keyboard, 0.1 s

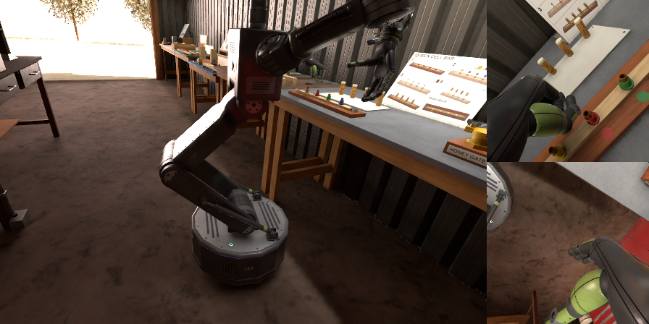R 370 121 830, -82 47 -33, 55 81 -20, 96, tips 15 -12 123, 21 106 124, 4 106 125, -13 107 122, -28 104 102. L 398 225 1387, 11 99 1, -99 11 -13, 0, tips 35 -65 103, 21 -42 63, 5 -40 64, -10 -37 59, -22 -37 55. Base. Camera 1132, 2 45 89, 100 -5 0

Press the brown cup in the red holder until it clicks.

L> f9 w1
